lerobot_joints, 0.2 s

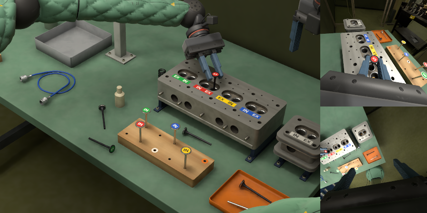R joints 112 32 -91 80 -74 103 -131, 871 -157 425, 0 0 -100, 0 -100 0, 110. L joints 93 38 -105 65 -21 76 -96, 936 194 152, -25 -83 -50, -95 30 -2, 23. Torso joints 636. Camera 31 -675 1040, 49 60 -63, 78 -62 2
{"right_j1.pos": 112.0, "right_j2.pos": 32.3, "right_j3.pos": -91.0, "right_j4.pos": 79.8, "right_j5.pos": -73.8, "right_j6.pos": 103.5, "right_j7.pos": -130.7, "right_grip.pos": 100, "left_j1.pos": 93.4, "left_j2.pos": 38.2, "left_j3.pos": -104.8, "left_j4.pos": 65.3, "left_j5.pos": -21.2, "left_j6.pos": 76.5, "left_j7.pos": -96.5, "left_grip.pos": 21, "t1.pos": 636.2}

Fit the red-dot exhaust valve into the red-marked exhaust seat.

{"right_j1.pos": 112.1, "right_j2.pos": 32.3, "right_j3.pos": -91.0, "right_j4.pos": 79.8, "right_j5.pos": -73.8, "right_j6.pos": 103.5, "right_j7.pos": -130.7, "right_grip.pos": 100, "left_j1.pos": 93.2, "left_j2.pos": 38.1, "left_j3.pos": -104.9, "left_j4.pos": 65.2, "left_j5.pos": -21.4, "left_j6.pos": 76.5, "left_j7.pos": -96.3, "left_grip.pos": 1, "t1.pos": 636.3}
